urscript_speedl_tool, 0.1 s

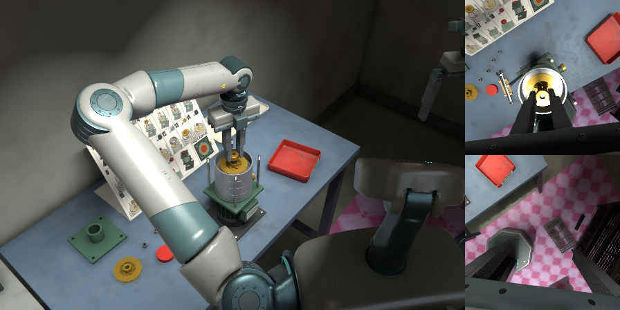R 548 669 854, 0 100 1, 99 0 14, 128. L 4 816 855, 0 100 0, 89 0 47, 25. Base. Camera 1088, 0 69 72, 100 0 0

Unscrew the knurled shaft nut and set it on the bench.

speedl(in_tool([0.000, 0.000, 0.000, 0.00, 0.00, 0.00]), a=5) # right
rq_move(0) # right
speedl(in_tool([0.005, -0.003, -0.003, 0.00, 0.00, -2.26]), a=5) # left
rq_move(255) # left
set_base([0.000, 0.000, 0.00])
